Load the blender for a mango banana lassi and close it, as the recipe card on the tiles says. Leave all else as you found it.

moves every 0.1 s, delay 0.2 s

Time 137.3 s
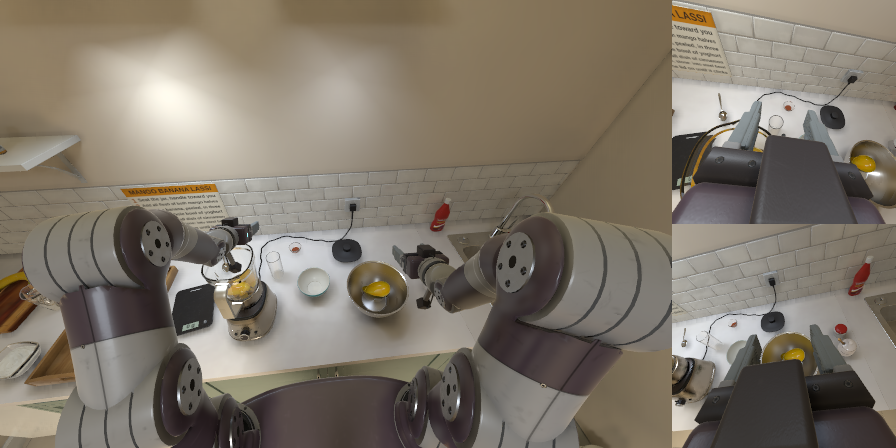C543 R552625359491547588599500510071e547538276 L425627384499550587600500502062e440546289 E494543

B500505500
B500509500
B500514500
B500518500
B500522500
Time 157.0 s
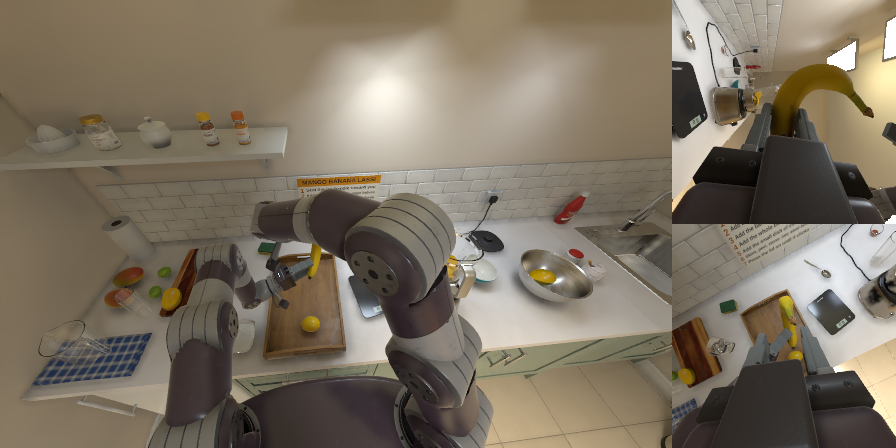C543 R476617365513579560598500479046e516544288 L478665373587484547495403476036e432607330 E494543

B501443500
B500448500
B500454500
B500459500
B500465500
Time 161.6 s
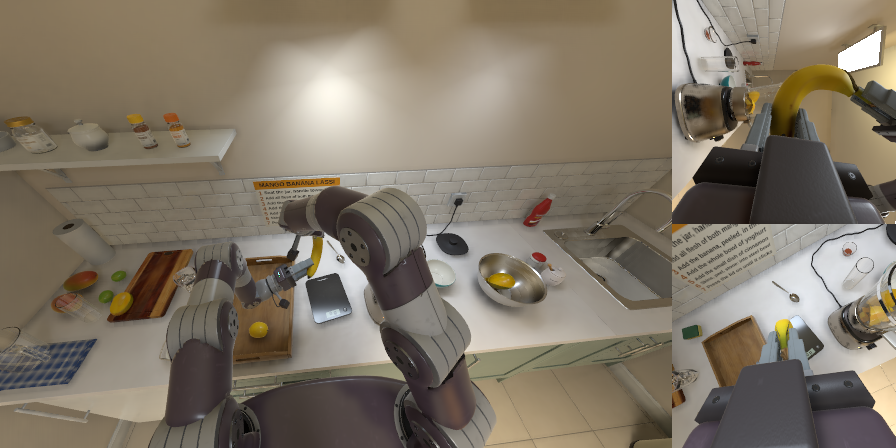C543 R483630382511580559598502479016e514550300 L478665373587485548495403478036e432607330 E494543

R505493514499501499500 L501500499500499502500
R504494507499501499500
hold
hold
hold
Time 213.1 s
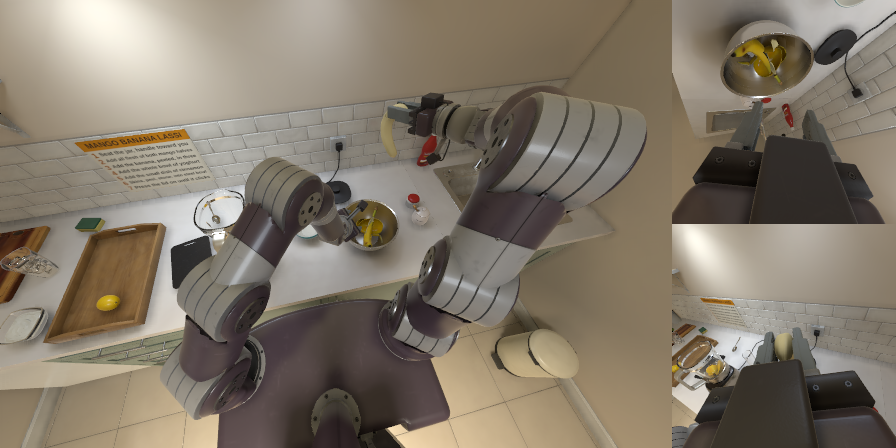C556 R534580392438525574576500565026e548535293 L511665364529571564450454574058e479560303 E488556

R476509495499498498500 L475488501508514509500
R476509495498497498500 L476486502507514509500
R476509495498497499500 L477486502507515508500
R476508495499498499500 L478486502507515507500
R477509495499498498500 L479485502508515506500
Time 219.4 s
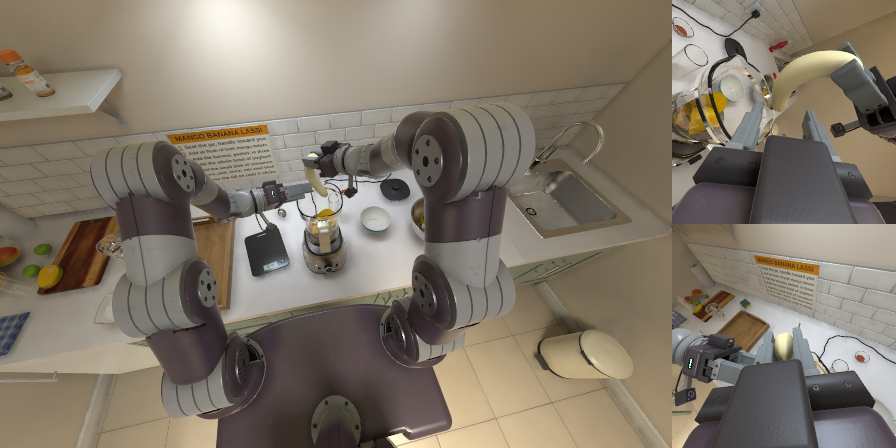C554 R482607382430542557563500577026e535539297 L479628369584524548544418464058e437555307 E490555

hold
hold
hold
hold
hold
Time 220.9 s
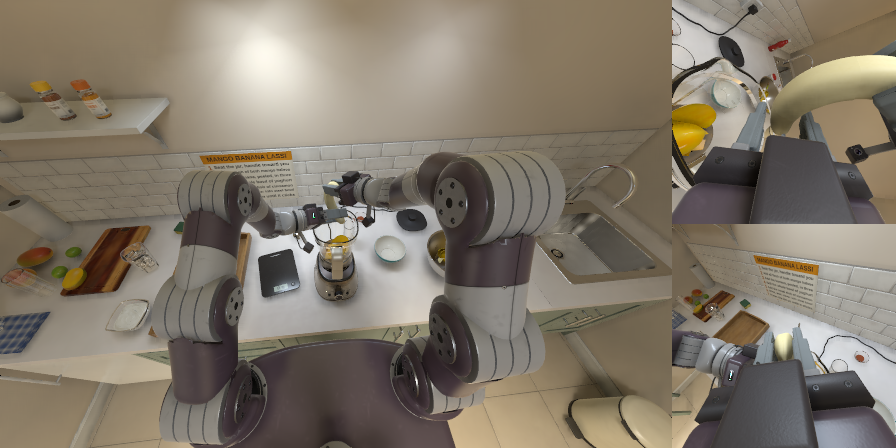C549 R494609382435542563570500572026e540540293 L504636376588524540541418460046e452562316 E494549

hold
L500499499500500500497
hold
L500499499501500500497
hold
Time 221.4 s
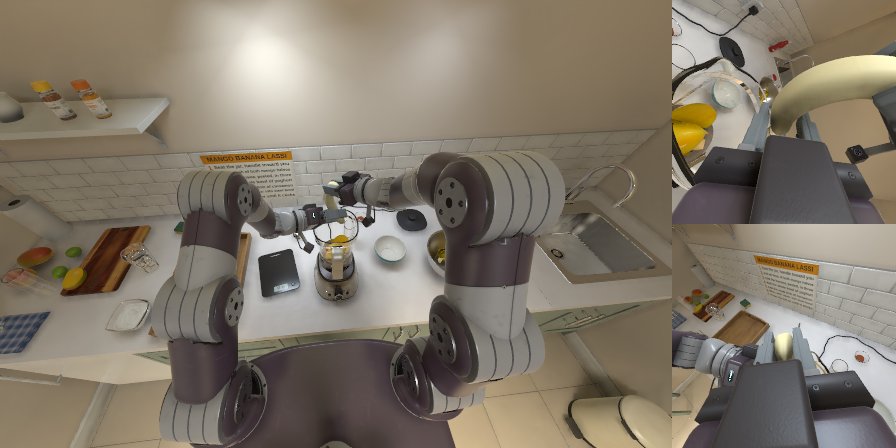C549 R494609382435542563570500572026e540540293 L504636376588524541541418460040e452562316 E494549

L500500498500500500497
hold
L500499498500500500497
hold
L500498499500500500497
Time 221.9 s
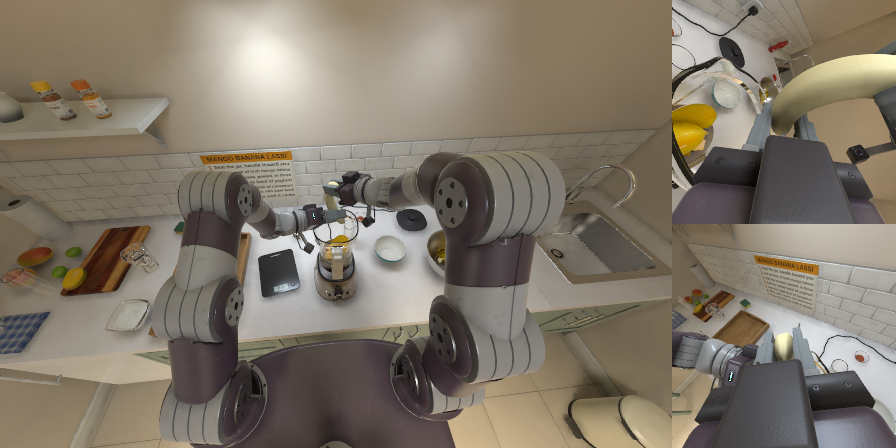C549 R494609382435542563570500572026e540540293 L504636376588524541541418460031e452563316 E494549

L500499499
L500499499500500500497
hold
L500499499500500500497
hold
L500499498500500500497
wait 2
L498500500505500504500
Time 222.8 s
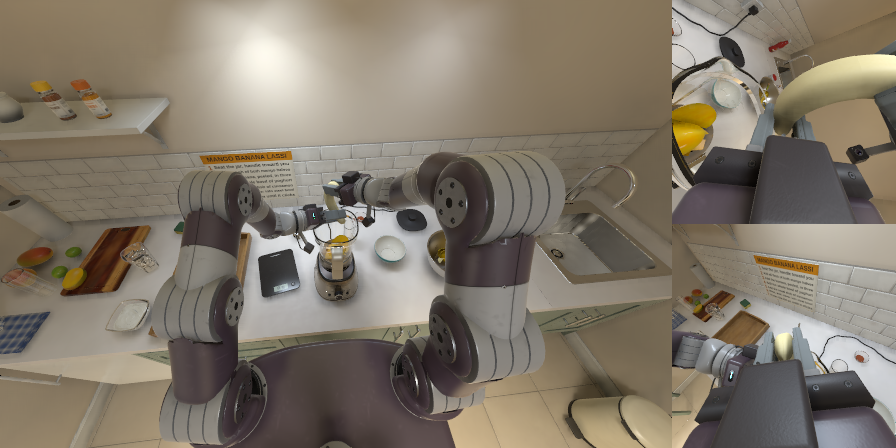C549 R494609382435542563570500572026e540540293 L504636376588524541541418460028e452563316 E494549

L497501501509500508500
L498501501509500510500
L498501500509500510497
L498500501510500510500
L498501501510500510500
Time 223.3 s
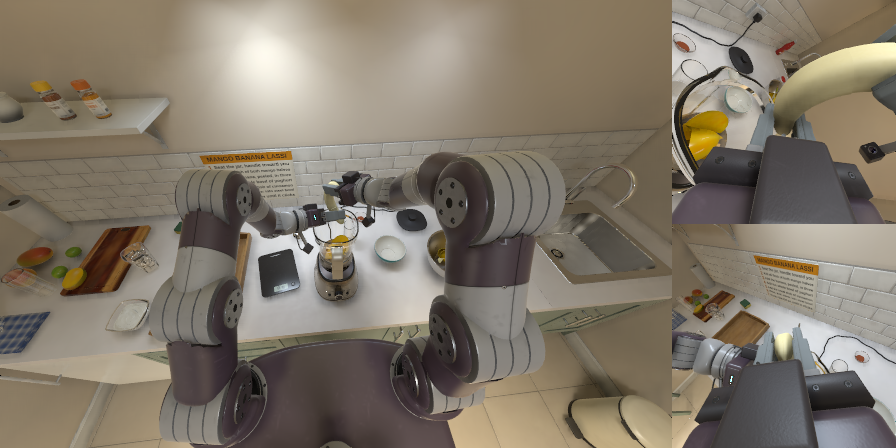C549 R494609382435542563570500572026e540540293 L503637377585530544551430450028e453560314 E494549

L497501501510500509500
L497501501509500509500
L497501501509500510500
L498502500509499509500
L500507498506499506500
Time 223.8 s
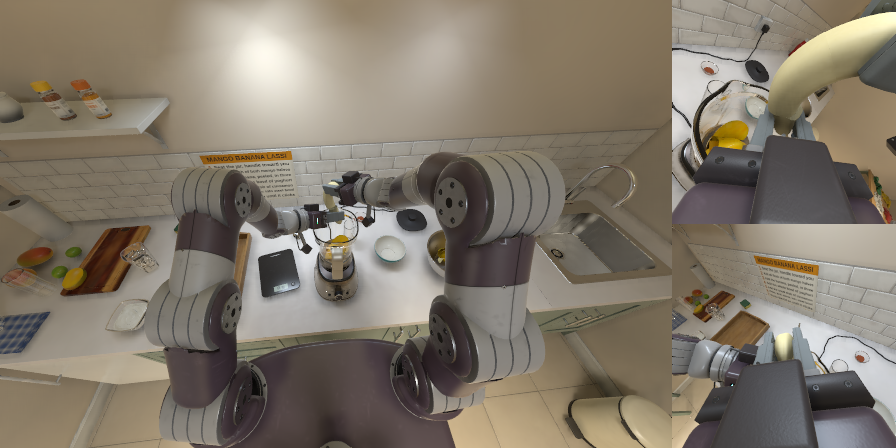C549 R494609382435542563570500572026e540540293 L502638378579536549561449440028e454559313 E494549

L503511497
L502508497
hold
hold
hold
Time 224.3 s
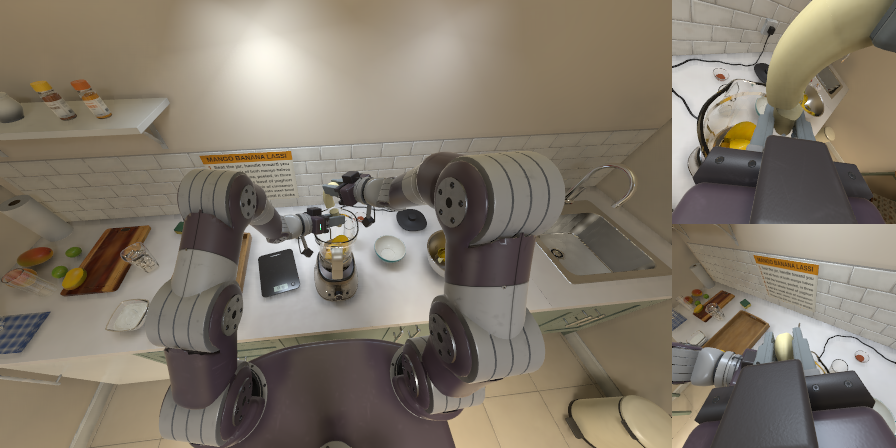C549 R494609382435542563570500572026e540540293 L502642378576538553565458437028e455559313 E494549

L500499498
hold
L500499499500500500530
hold
hold
hold
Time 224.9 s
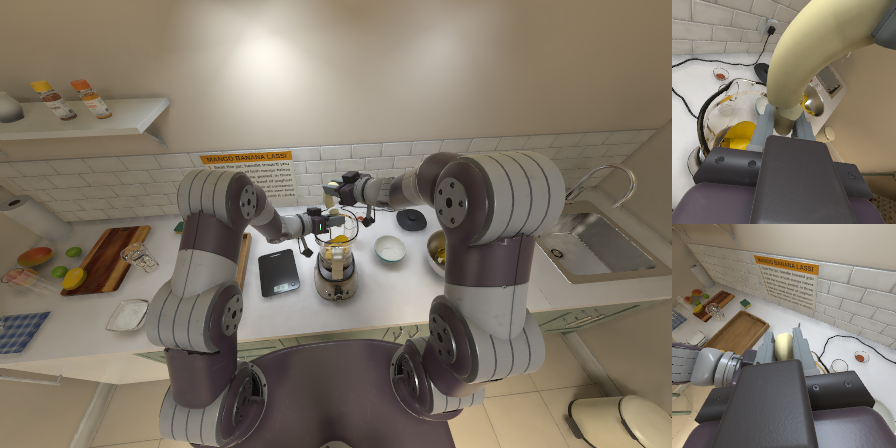C549 R494609382435542563570500572026e540540293 L502642378576538553565458437033e455559313 E494549

hold
hold
L496495496
L487486489
L479479484501500500500
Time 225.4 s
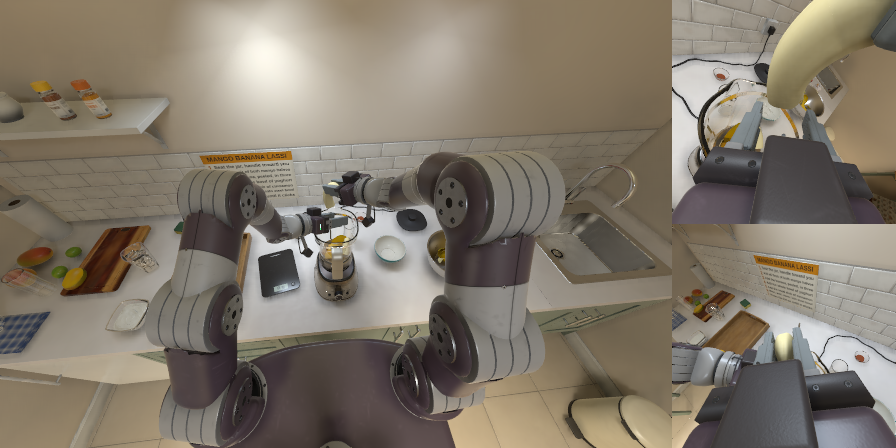C549 R494609382435542563570500572026e540540293 L502642378576538553565458437058e455559312 E494549

L476476484503500499500
L478477488504499497500
L481479493507497495500
L483480497510495494500
L484481500512494492500
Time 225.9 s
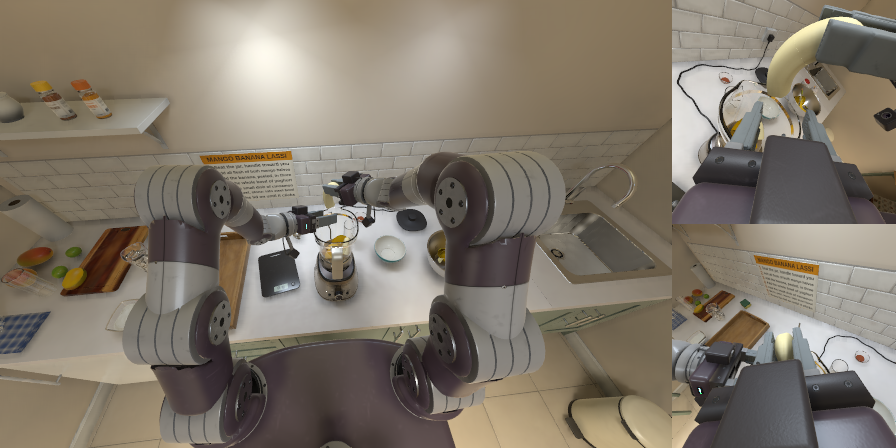C549 R494609382435542563570500572026e540540293 L492632372576535555565459436058e449552305 E494549

L487483500511495493500
L493491500506497496500
L498497499
hold
hold
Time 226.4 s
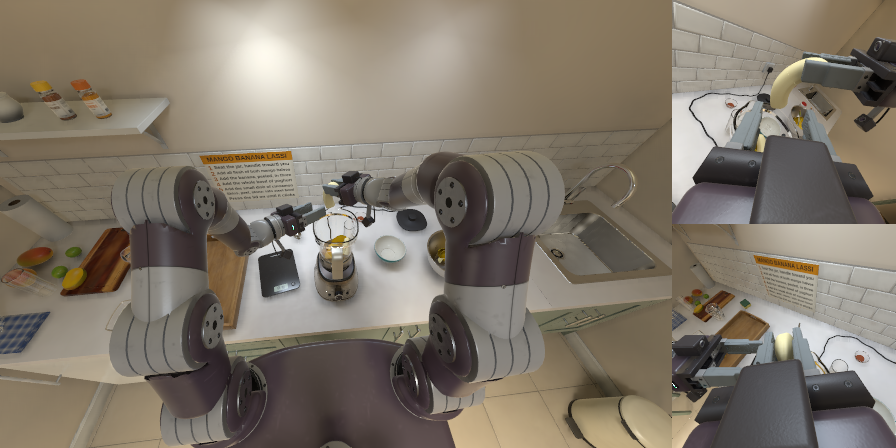C549 R494609382435542563570500572026e540540293 L484623372573517566567463435058e445551303 E494549

L507501507502500502497
L514502515504500504500
L517502517505500504497
L517502517505500504500
L516501517505500504497
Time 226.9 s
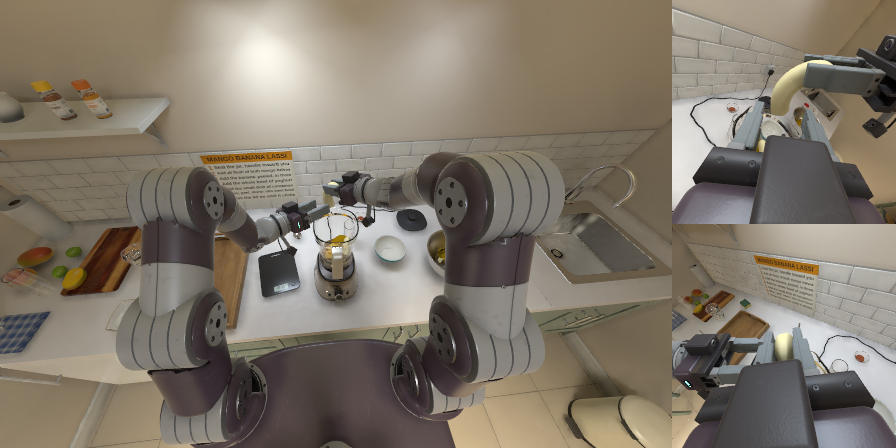C549 R494609382435542563570500572026e540540293 L488624377573516566568468434052e447553305 E494549

L515501515504500504500
L509500508502499503497
hold
L500498499
L500499499500500500497
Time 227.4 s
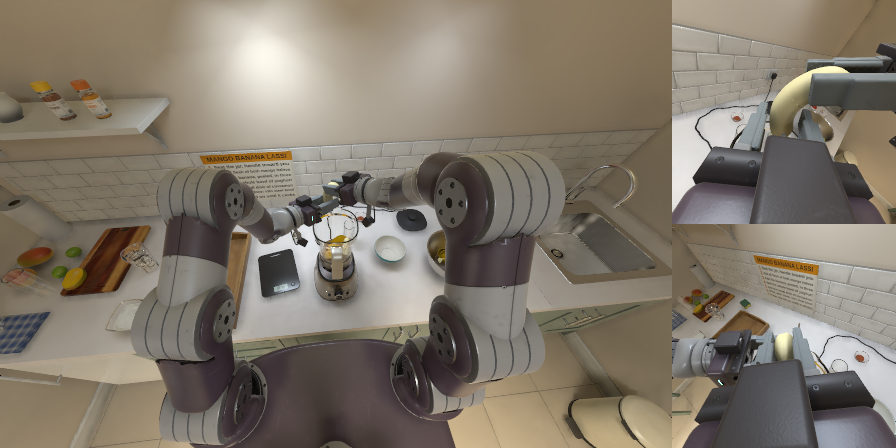C549 R494609382435542563570500572026e540540293 L495625384572517568570476432046e452556309 E494549

hold
L500499499501500500497
hold
L500499498500500500497
hold
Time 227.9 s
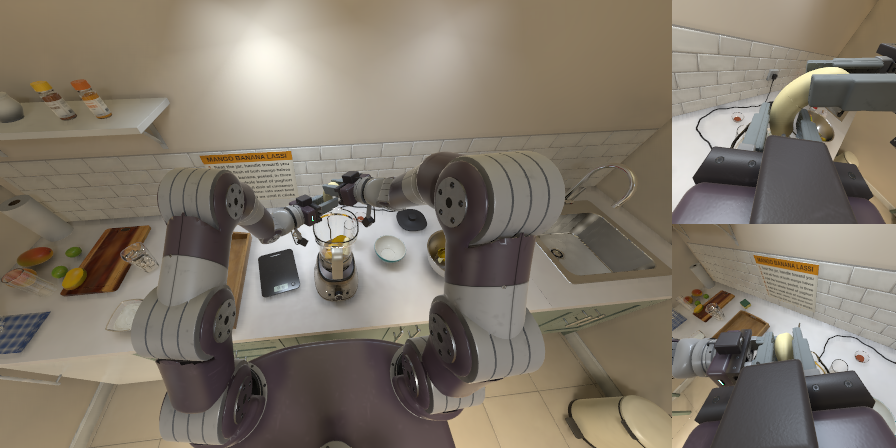C549 R494609382435542563570500572026e540540293 L495625384572516568570477432040e452556309 E494549

L500499498500500500497
hold
L500499499500500500497
hold
L500499499500500500497
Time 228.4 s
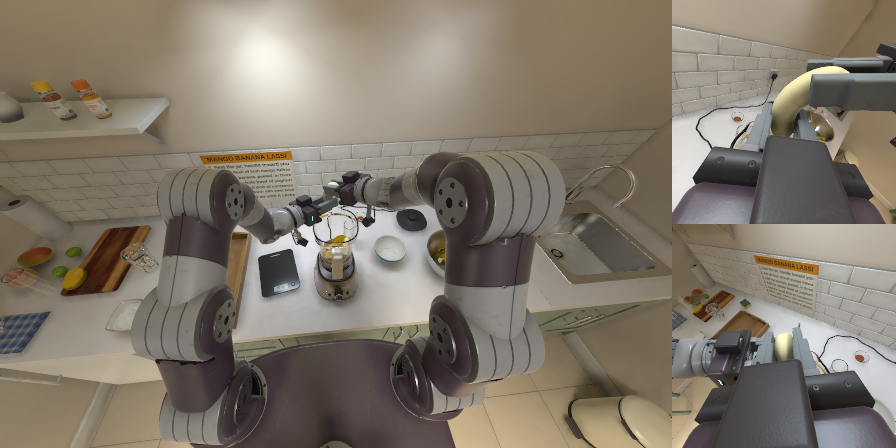C549 R494609382435542563570500572026e540540293 L495625384572517568570476432033e452556309 E494549

hold
L500499498500500500497
hold
L500499498500500500497
hold
L500499499
L500499499501500500497
hold
L499499499503500502500
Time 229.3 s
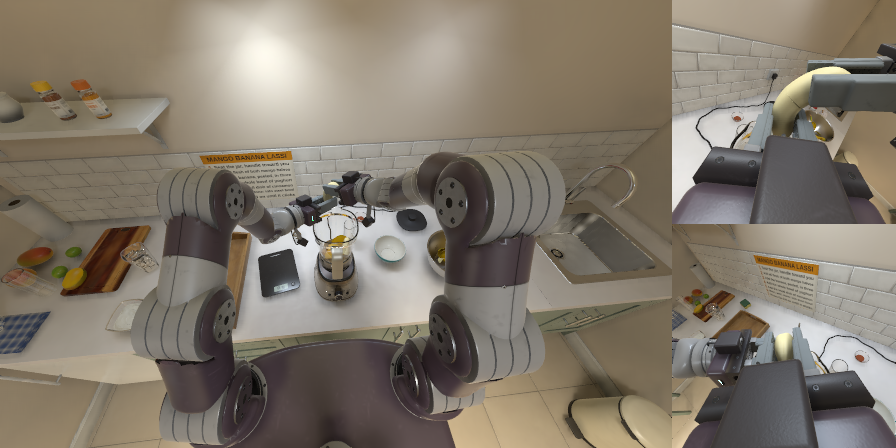C549 R494609382435542563570500572026e540540293 L495625384572517568570476432031e452556309 E494549

L498498501507501507500
L497498502510501510500
L496498502511500511500
L496498501511499512500
L497498501511500512500
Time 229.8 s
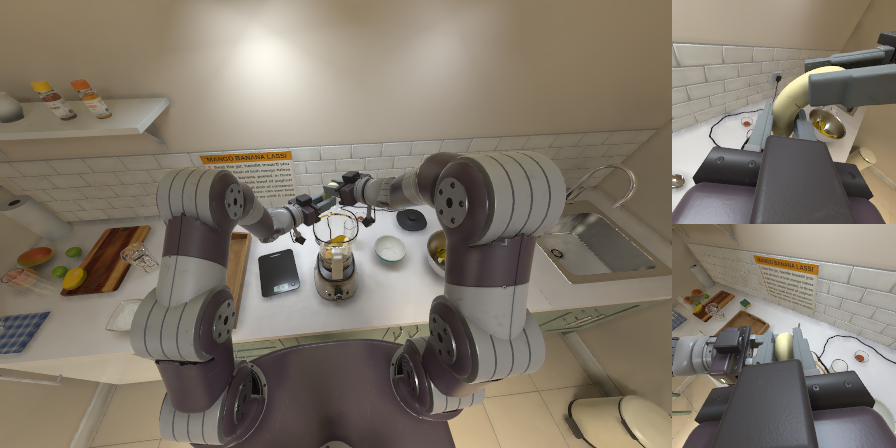C549 R494609382435542563570500572026e540540293 L494625385570517569571491430031e452556309 E494549

L497498501511500511500
L497498502511500511500
L496501503510500510500
L495505504508500507497
L498510501505500504500
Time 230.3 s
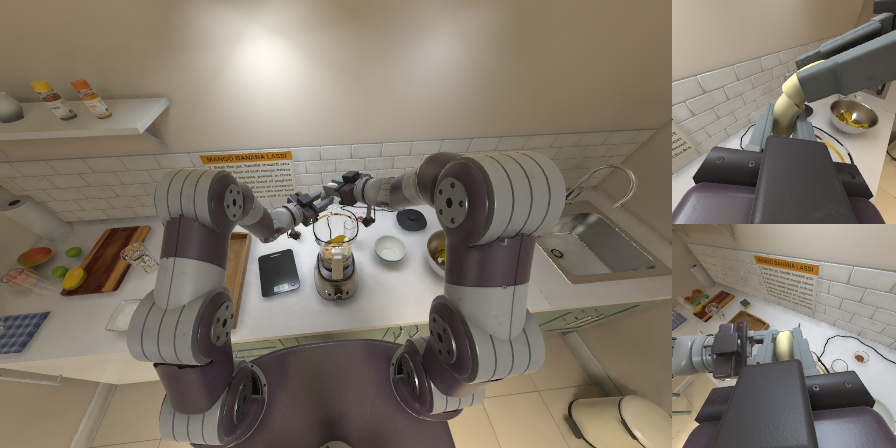C549 R494609382435542563570500572026e540540293 L492624387566517573570520432030e452556308 E494549

L504513495
L509515490
L513516487
L514515487
L514515487
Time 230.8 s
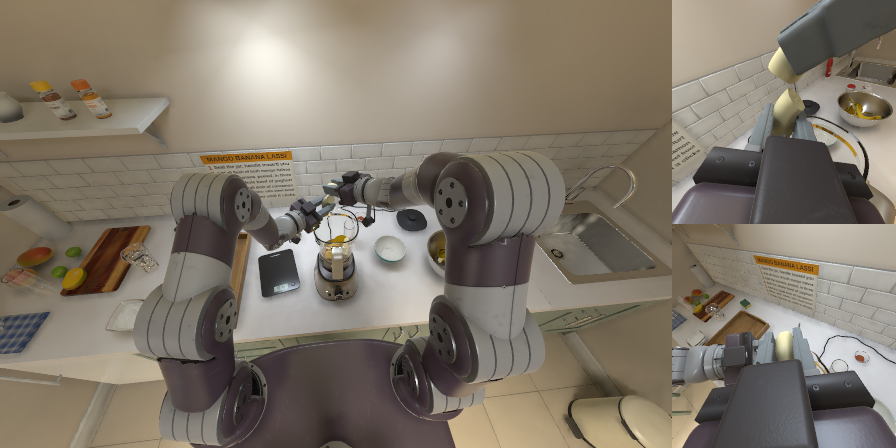C549 R494609382435542563570500572026e540540293 L494631386565516574569528433030e454560311 E494549

L510511490
L505505494
hold
L499499499
L499499499500500501500
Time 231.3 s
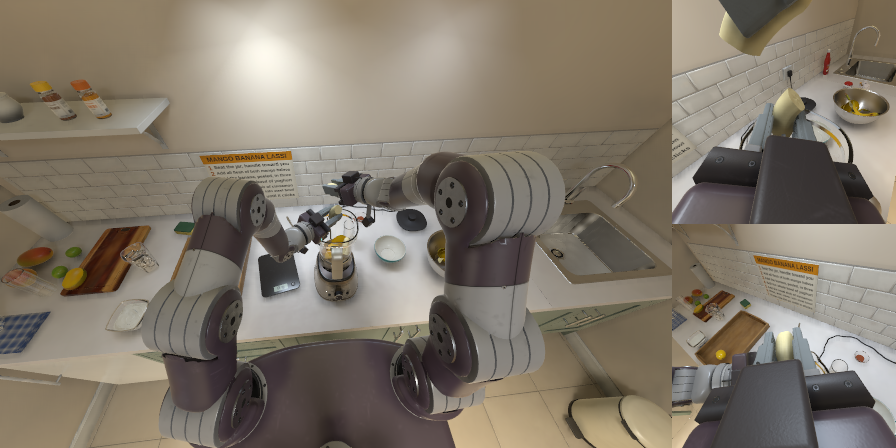C549 R494609382435542563570500572026e540540293 L499637382565516574569528433030e458564313 E494549

hold
L500499498500500500500
L500499499500500500528
L500499499
hold
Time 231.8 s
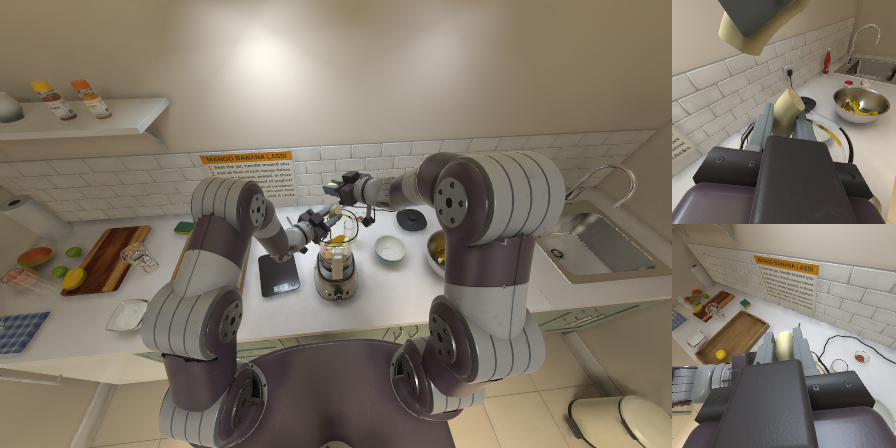C549 R494609382435542563570500572026e540540293 L499637382565517574569528433035e458563313 E494549

hold
hold
hold
L495494493
L486486483
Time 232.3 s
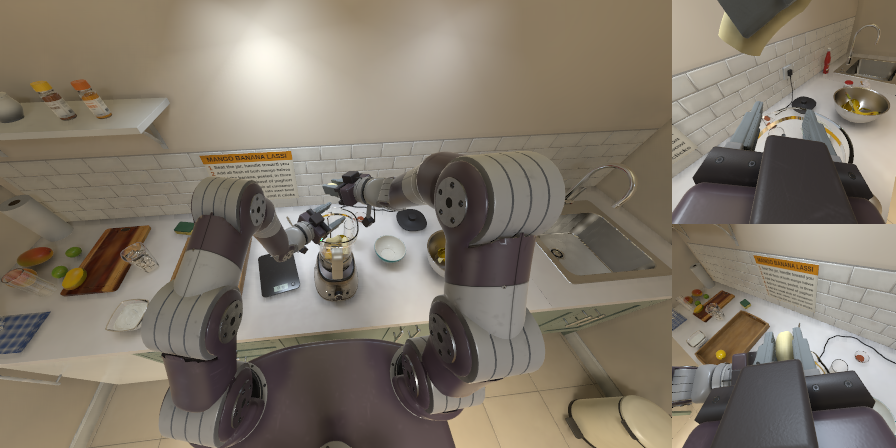C549 R494609382435542563570500572026e540540293 L499637382565517574569528433058e458563313 E494549

L479481475
L477480473
R500507497 L481485479498497500500
R500523497 L489494491495490502500
R501534498 L493500502492485504500
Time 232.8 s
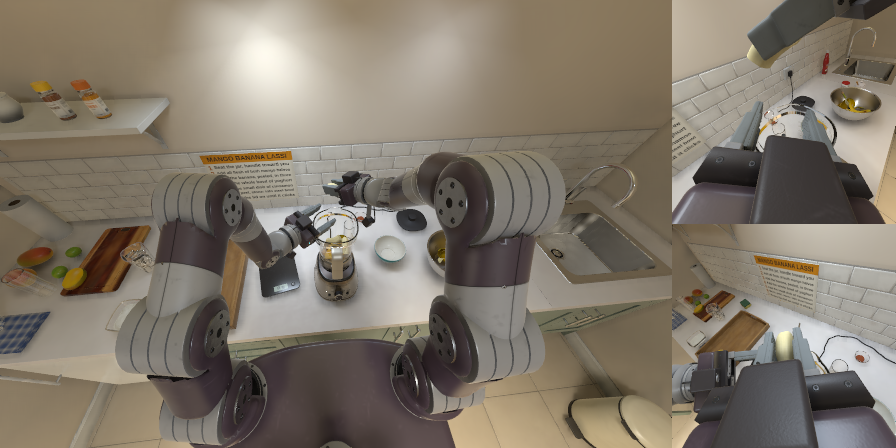C549 R494609382435542563570500572026e540540293 L490630372564517575569528434058e453556306 E494549

R502537498 L493503507491484504500
R502537496 L489505509491484503500
R501536495 L485506511492483503500
R500535495 L483507514492483503500
R500536495 L481509518491483503500
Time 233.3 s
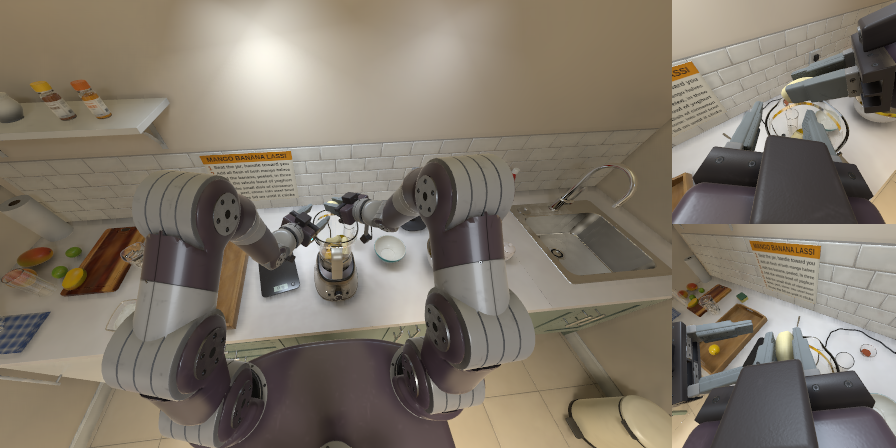C549 R494628381435542563570500572026e538547303 L484631374541532585584524451058e456549297 E494549

R501528496500500500529 L480511522491483504500
R501513497 L480513524490483503500
L479514526490483502503
R500499498 L477516527490484501500
R502491496 L475518528490484500500
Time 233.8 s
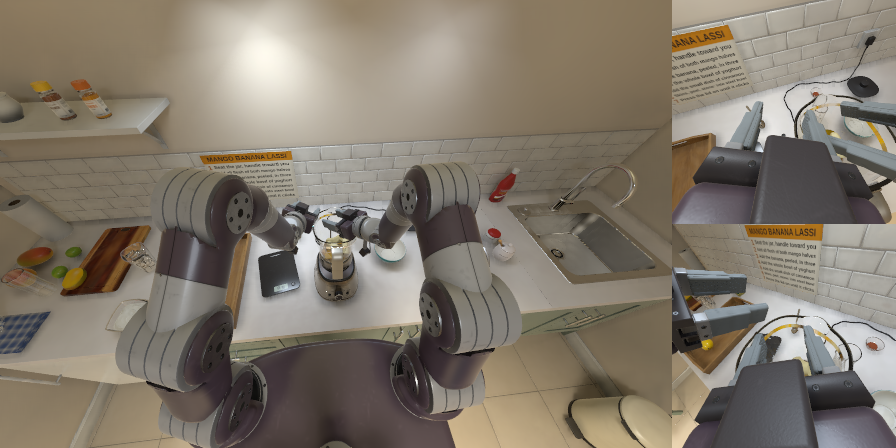C549 R495642380435542563570500572055e537556312 L472638388509550586595522477059e460551301 E494549

R506477492 L475520529490485499500
R509468489 L477521528491487497500
R510465488 L480521526493489496500
R509469489502497499497 L483522524495490497500
R505477492507491498500 L484524522496491497500
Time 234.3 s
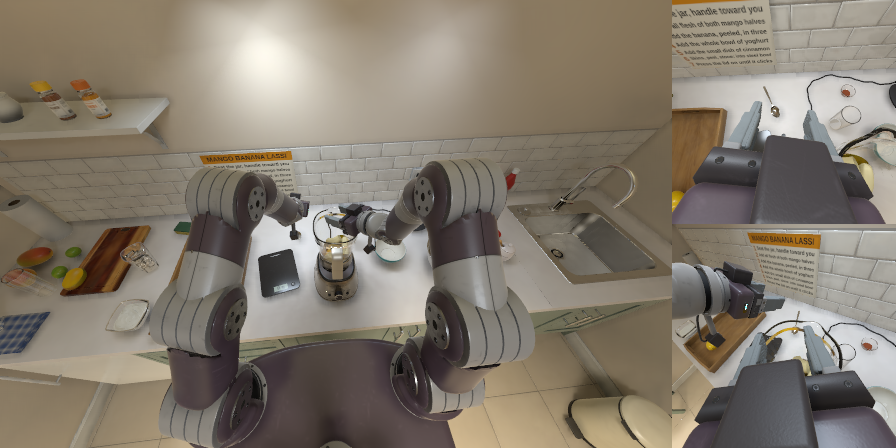C549 R499630376435542563570500572055e540548302 L460650404490564576599516499061e459560314 E494549

R503483494510486497500 L486525521497492496500
R502486494511485497500 L488526521497492496500
R503486493511485497497 L489527520498492496500
R503485492511485497500 L491528519499492496500
R504485491511485498497 L492528518499493495500
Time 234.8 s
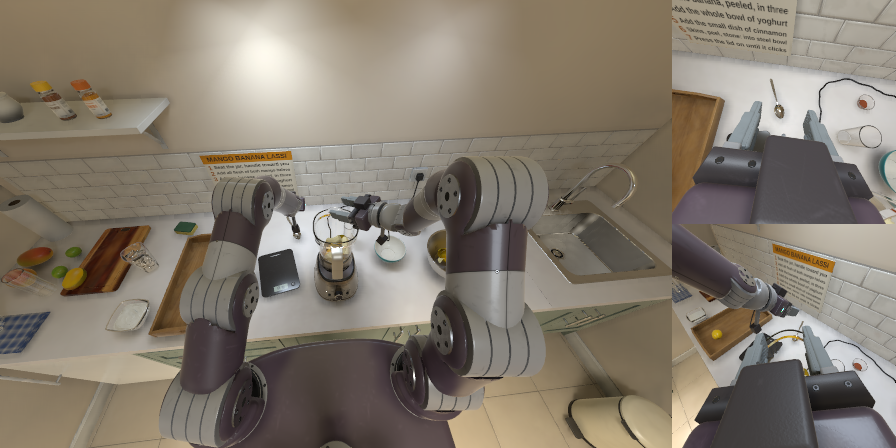C549 R501621372425537555554485583049e544545299 L453663415484570569599511512061e458572323 E494549

R504485491511485498500 L492529518499493495500
R504486491511485497497 L492530518500493495500
R505486491511485497500 L492530517500493495500
R506486491511485497497 L494522513500495496500
R506486490511485497500 L497510506
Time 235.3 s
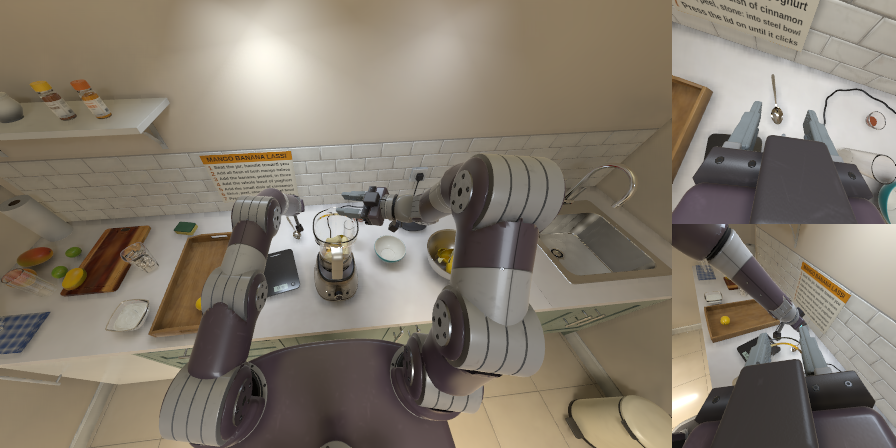C549 R504613368413531538526463589043e548545299 L448681426481574564596501527061e456595333 E494549

R506486489511485497497
R506485489511485497500
R507486489510484496497
R507486490510484496500
R507486491511485497496
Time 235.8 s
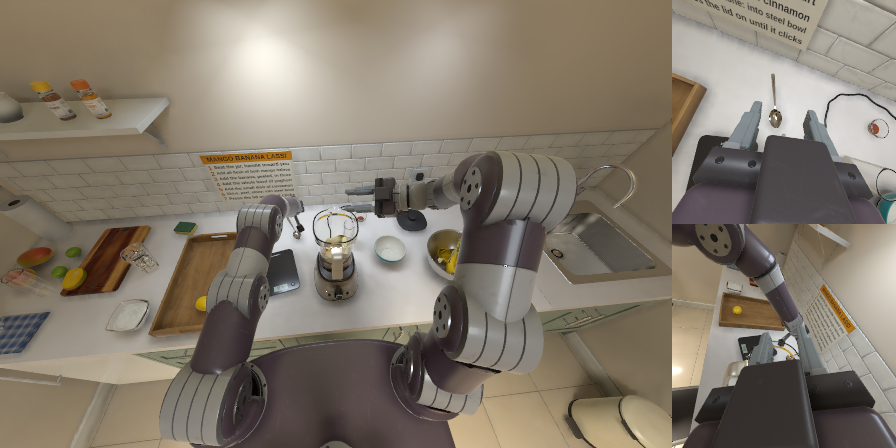C549 R508606363407532518497444583034e551544300 L447684428481574564596500529061e456599335 E494549

R507487490510485497500
R508487489510485496500
R508486489510485496500
R509486489510485497500
R509487489510485497500
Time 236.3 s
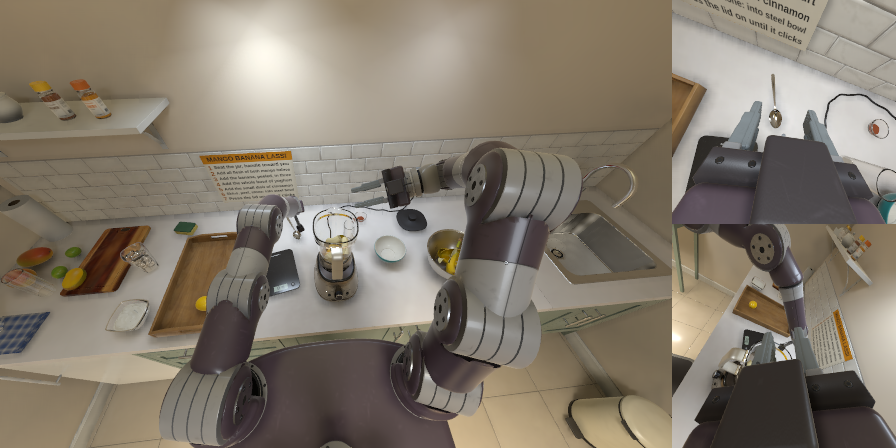C549 R512600358407537500474432568030e552544300 L447684428481574564596500529061e456599334 E494549

R509487490510485496500
R509486490510485496500
R506489491508488497500
R502495495504494499500
hold
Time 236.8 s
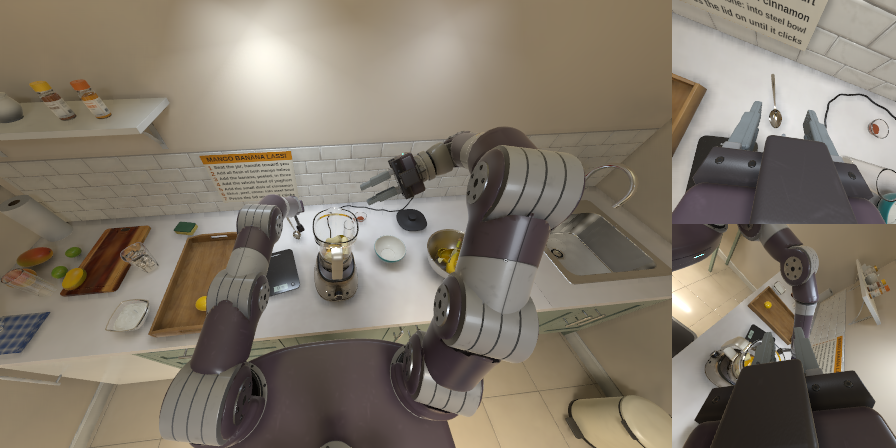C549 R517593353412545483453424544030e553544301 L447684428481574564596500529061e456599334 E494549

hold
hold
R499499498
R498499498 L499499497
hold
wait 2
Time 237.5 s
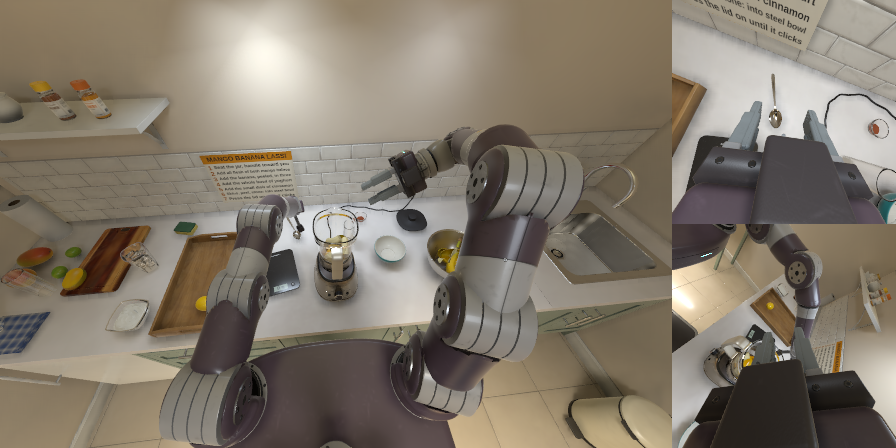C549 R517592353413546481451423541030e553544301 L447684427481574564596500529061e456599334 E494549

R499501499 L499501498
R499506499e500507502 L499505498e500508500
R499512498e500514502 L499512498e500514500
R500518498e500519502 L500518498e500520500
R500523498e501522503 L500523498e500524501
R499522499e500521503 L500522498e500523501
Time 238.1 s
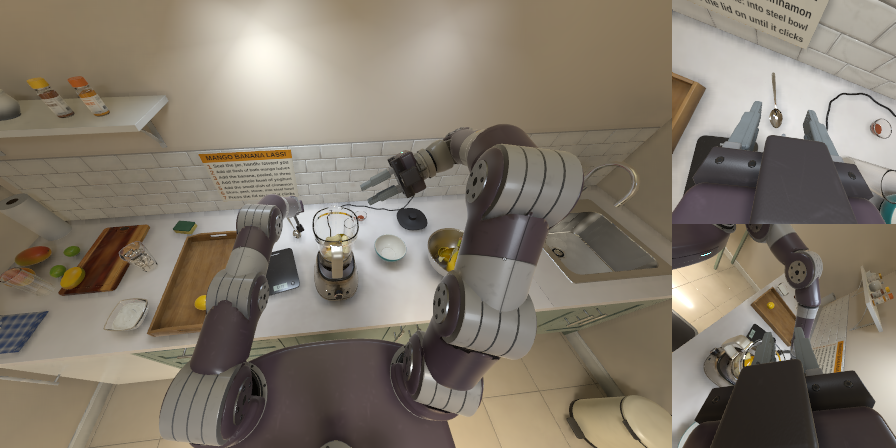C549 R517593353413546481451423541030e553545301 L447685427481574564596500529061e456601334 E494549

R499516499e500517502 L499517498e500519500
R499516498e500518502 L499516497e500519500
R500520498e500522502 L499519497e500522500
R500520498e500523501 L500520498e500523500
R499521498e500523502 L500521498e500523501
